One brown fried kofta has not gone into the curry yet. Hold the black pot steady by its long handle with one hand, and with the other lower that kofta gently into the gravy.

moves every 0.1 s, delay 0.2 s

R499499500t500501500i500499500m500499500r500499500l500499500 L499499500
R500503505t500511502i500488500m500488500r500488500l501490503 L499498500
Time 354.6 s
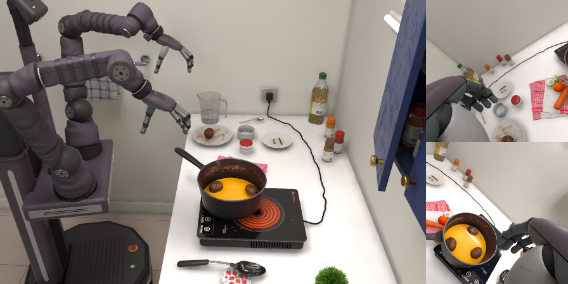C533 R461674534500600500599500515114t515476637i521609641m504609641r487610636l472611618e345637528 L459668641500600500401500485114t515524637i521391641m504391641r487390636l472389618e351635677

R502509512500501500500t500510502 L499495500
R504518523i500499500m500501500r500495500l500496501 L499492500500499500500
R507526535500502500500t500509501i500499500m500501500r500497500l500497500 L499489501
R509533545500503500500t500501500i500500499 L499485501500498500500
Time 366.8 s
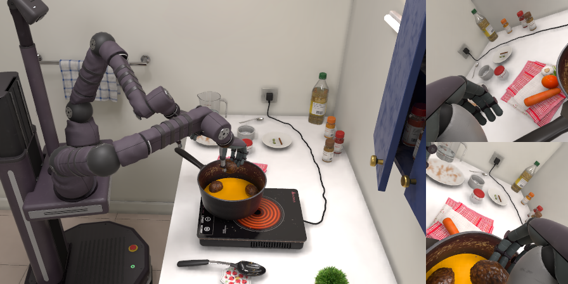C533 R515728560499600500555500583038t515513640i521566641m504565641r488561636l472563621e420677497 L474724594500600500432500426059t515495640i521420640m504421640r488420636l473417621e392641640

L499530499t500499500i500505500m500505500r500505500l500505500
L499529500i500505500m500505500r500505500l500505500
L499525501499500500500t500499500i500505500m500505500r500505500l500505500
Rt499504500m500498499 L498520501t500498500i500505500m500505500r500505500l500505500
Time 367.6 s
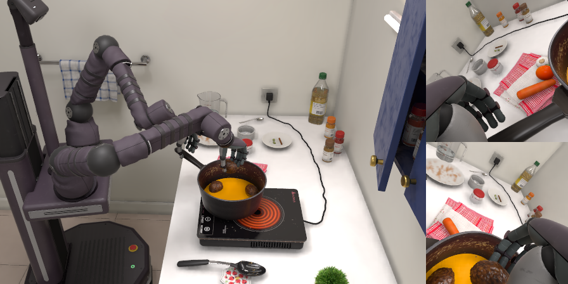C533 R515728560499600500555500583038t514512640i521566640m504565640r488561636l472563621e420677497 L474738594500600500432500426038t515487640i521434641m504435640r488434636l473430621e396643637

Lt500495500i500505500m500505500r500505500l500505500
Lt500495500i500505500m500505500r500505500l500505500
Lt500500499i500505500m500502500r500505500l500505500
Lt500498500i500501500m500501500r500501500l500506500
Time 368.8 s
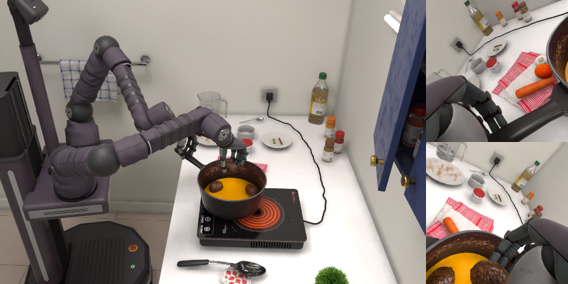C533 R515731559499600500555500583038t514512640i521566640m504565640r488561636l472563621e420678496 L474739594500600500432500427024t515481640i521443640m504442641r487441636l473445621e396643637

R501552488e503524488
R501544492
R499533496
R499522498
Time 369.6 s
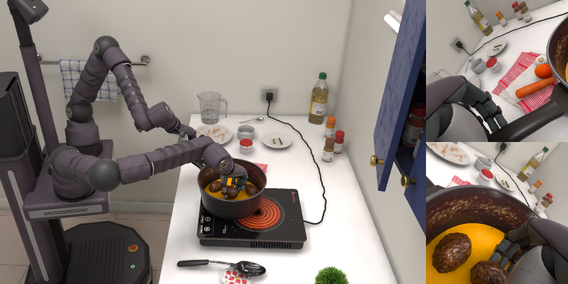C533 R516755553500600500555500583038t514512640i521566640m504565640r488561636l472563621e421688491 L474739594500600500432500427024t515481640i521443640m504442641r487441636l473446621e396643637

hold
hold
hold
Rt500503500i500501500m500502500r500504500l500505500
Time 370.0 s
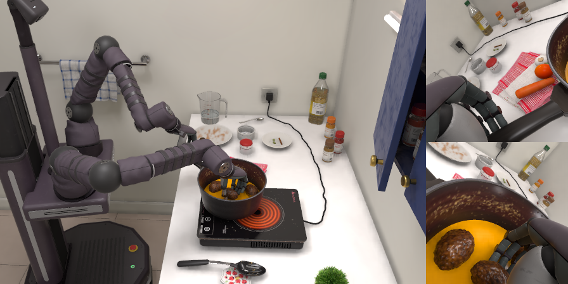C533 R516756553500600500555500583037t515513640i521566640m504564640r488560636l472561621e421688491 L474739594500600500432500427024t515481640i521443640m504442641r487441636l473446621e396643637

Rt500496500i500508500m500510500r500513500l501511501
Rt500492500i500513500m500513500r500518500l501518500
Rt500491500i500512500m500512500r500515500l501513500
Ri500506500l500510499
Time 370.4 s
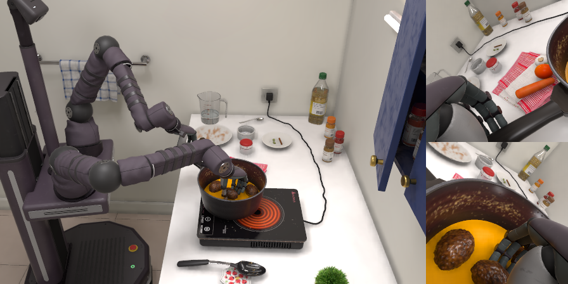C533 R516756553500600500555500583044t515511640i521571641m504570640r488569636l473569622e421688491 L474739594500600500432500427024t515481640i521443640m504442641r487441636l473446621e396643637

Rt500498500i500502500
hold
Rl500501500
hold
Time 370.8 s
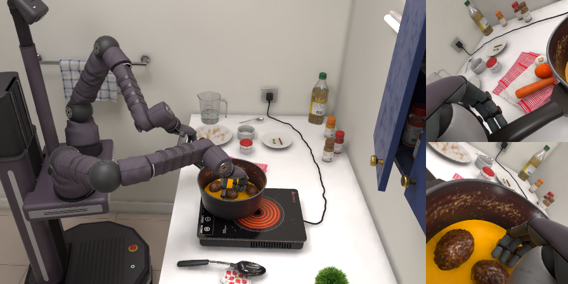C533 R516756553500600500555500583061t515504640i521580641m504580640r488580636l473582621e421688491 L474739594500600500432500427024t515481640i521443640m504442641r487441636l473446621e396643637

R499497501
R499489501
R499478502
R498461505
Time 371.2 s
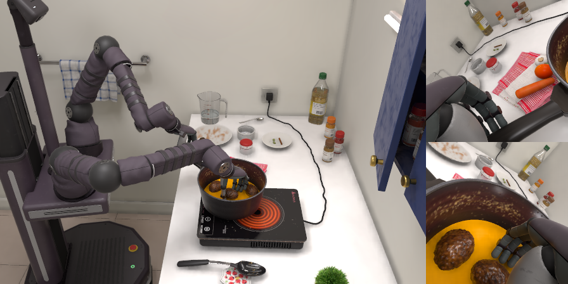C533 R516756553500600500555500583061t515504640i521580641m504580640r488580636l473583621e421688491 L474739594500600500432500427024t515481640i521443640m504442641r487441636l473446621e396643637

R497447508e496482507
R496438513e497480510
R496438515
R496448516
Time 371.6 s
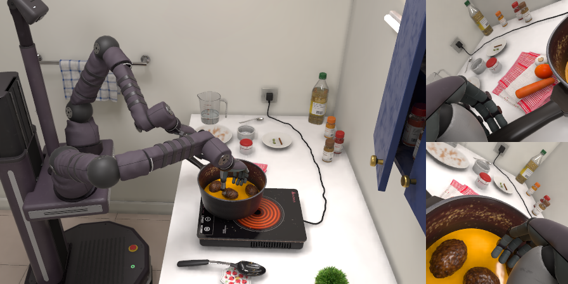C533 R516744555500600500555500583061t515504640i521580641m504580640r488580636l473583621e419682493 L474739594500600500432500427024t515481640i521443640m504442641r487441636l473446621e396643637

R496460513
R497476509
hold
hold
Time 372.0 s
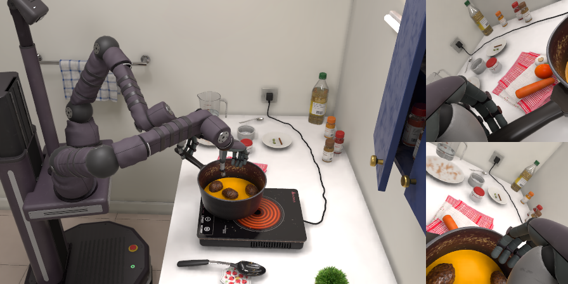C533 R515728559500600500555500583061t515504640i521580641m504580640r488580636l473583621e419676497 L474739594500600500432500427024t515481640i521443640m504442641r487441636l473446621e396643637

hold
hold
R497494498t500488500i500512500m500512500r500512500l500509500 Lt500491499i500504499m500503499r500502499
R494488494t500481500i500520500m500520500r500517500l500517500 Lt499500500i500501500m500501500r500501500
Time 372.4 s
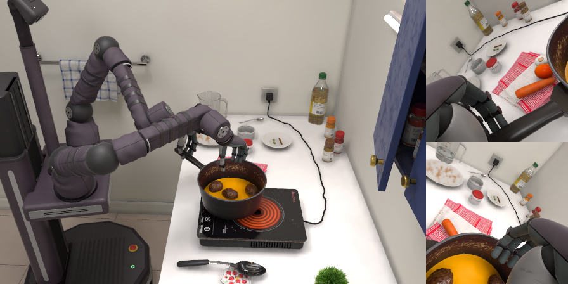C533 R515726560500600500555500583061t515504640i521580641m504580640r488580636l473583621e419676497 L474739594500600500432500427024t515481640i521443640m504442641r487441636l473446621e396643637

R489481486t500483500r500517500l500515500 Lt500502500i500498500m500498500r500498500l500498500
R484476478r500510499 Lt500504500i500496500m500495500r500495500l500495500
R479475468l500504500e476492486 L498495500t500509500i500487500m500491499r500487500l500488500
R475476461e471493483 L498489500t500520499i500479500m500478499r500479500l500472500
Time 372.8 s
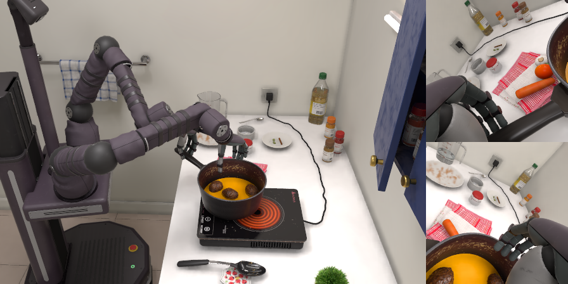C533 R513722557500600500555500583099t515485640i521599641m504599641r487598637l473599621e415674496 L474739594500600500432500427028t515483640i521441641m504440641r487440636l473445621e396643637

R473479457e468495481 L497479500t500515499i500479500m500481500r501484500l500475500
R471482455 L495471500m500486500r500487499
R473485458 L491464500t500501500l500493499
R475488462 L488461499
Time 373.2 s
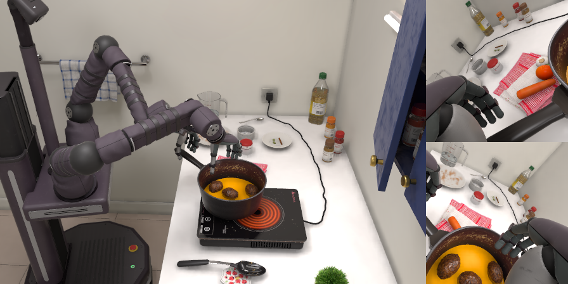C533 R505715544501600500555499583100t515484640i521599641m504599640r487601636l473603621e405671490 L474735593500600500432500426067t515501639i521419641m504419641r488420636l473417621e394642638

R480491471 L487466499r500499500
R485494479 L488474499
R491496488 L492484500
hold
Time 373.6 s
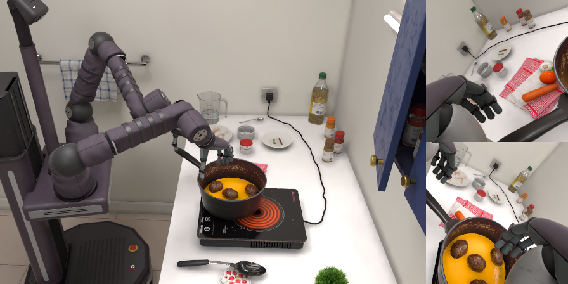C533 R498712532501600500555499583100t515484640i521599641m504599640r487601636l473602621e397670487 L470724593500600500432500426070t515501640i521416641m504416641r487415636l473413620e389639641

hold
hold
L498499501
hold
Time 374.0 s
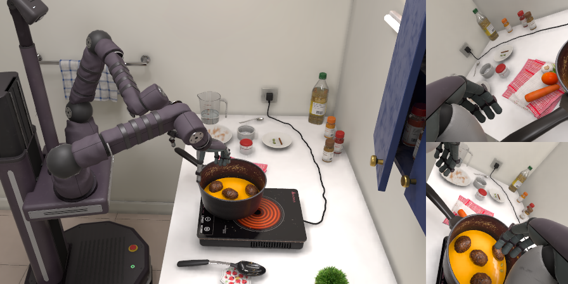C533 R497711530500600500555500583100t515484640i521599641m504599640r487601636l473602621e396670486 L469721593500600500432500426070t515501640i521416641m504416641r487415636l473412620e389639641

hold
hold
hold
hold
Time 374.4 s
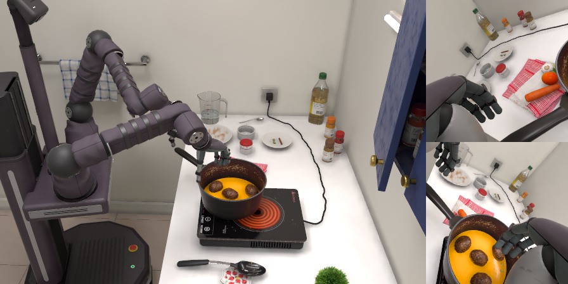C533 R497711530500600500555500583100t515484640i521599641m504599640r487601636l473602621e396670486 L469721593500600500432500427070t515501640i521416641m504416641r487415636l473412620e389639641

hold
hold
hold
hold
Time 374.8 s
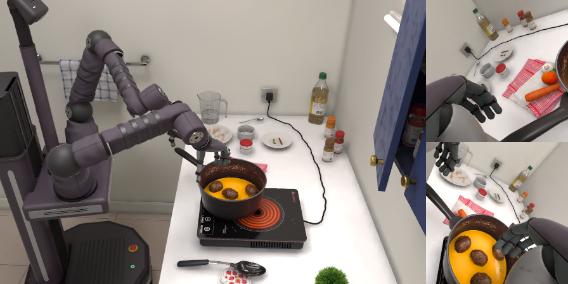C533 R497711530500600500555500583100t515484640i521599641m504599640r487601636l473602621e396670486 L469721593500600500432500427070t515501640i521416641m504416641r487415636l473412620e389639641

hold
hold
hold
hold
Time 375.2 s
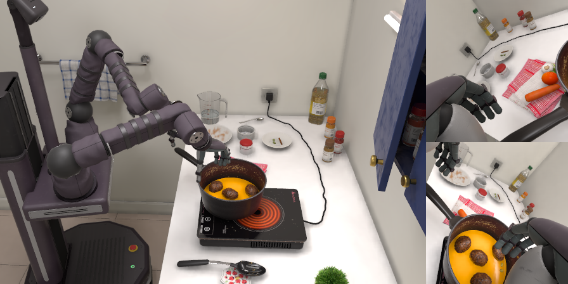C533 R497711530500600500555500583100t515484640i521599641m504599640r487601636l473602621e396670486 L469721593500600500432500426070t515501640i521416641m504416641r487415636l473412620e389639641

hold
hold
hold
hold
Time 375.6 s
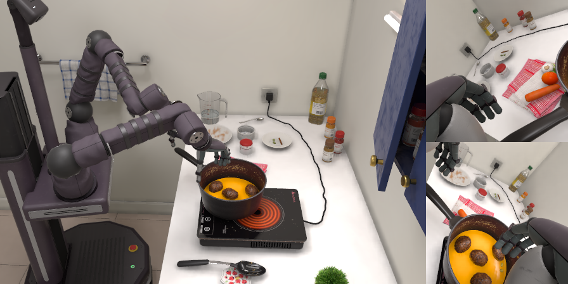C533 R497711530500600500555500583100t515484640i521599641m504599640r487601636l473602621e396670486 L469721593500600500432500426070t515501640i521416641m504416641r487415636l473412620e389639641

done
